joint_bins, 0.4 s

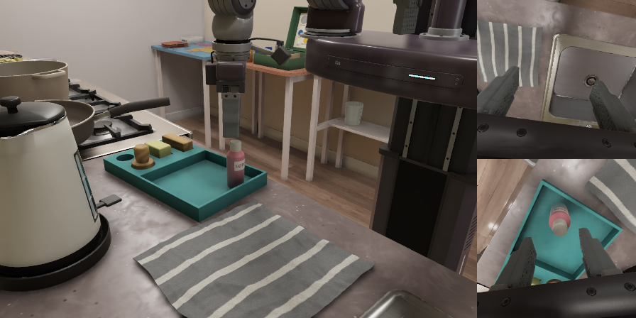R joints -2 20 27 122 -3 11 46, 343 -178 1047, 0 -1 -100, 66 75 0, 58. L joints 1 -1 13 114 0 54 -1, 365 195 1248, 0 0 -100, 0 100 0, 94. Torso joints 873. Base. Camera 759 354 1276, -58 -71 -41, -78 63 0

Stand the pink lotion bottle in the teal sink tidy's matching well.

123 129 129 127 131 129 128 158 128 128 128 128 128 128 128 255 128 128 128 128
